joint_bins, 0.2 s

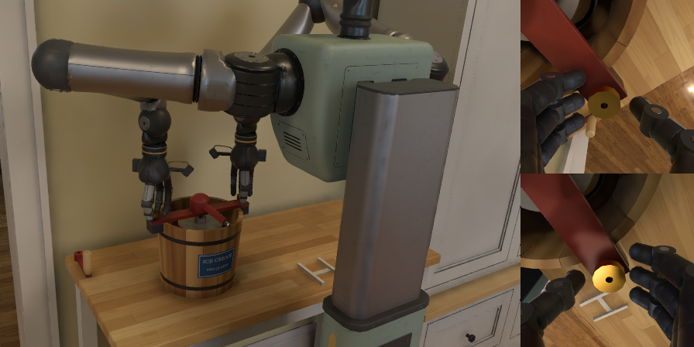R joints 116 -7 -129 113 -42 10 -128, 383 40 231, 0 0 -100, 89 -46 0, 40, tips 0 -30 145, 23 28 146, 0 28 147, -23 28 146. L joints 99 63 -115 130 -75 -8 114, 381 302 231, 0 2 -100, -76 65 1, 40, tips 0 30 145, 23 -28 147, 0 -28 147, -23 -28 147. Torso joints 852. Base. Camera -790 783 806, 78 -53 -35, -54 -84 6

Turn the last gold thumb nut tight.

132 126 125 129 133 130 64 81 128 128 128 128 128 128 128 128 128 128 128 128 124 130 133 129 127 127 212 82 128 128 128 128 128 128 128 128 128 128 128 128 128 128 128 128
